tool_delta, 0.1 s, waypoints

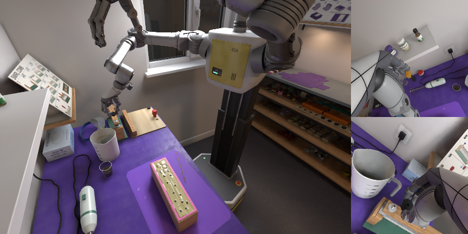R -353 510 766, 0 100 0, -89 0 -46, 19, tips 16 34 134, 27 71 135, 6 67 134, -11 47 60. L -149 81 493, 0 100 0, 74 0 67, 104, tips 9 10 133, 25 -112 135, 6 -113 135, -11 -113 131. Base. Camera 687, -1 58 82, 100 1 0

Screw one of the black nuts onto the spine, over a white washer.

R516499511501500500485t499512496i497490497m500498499r500500500 L500500500 B500500500
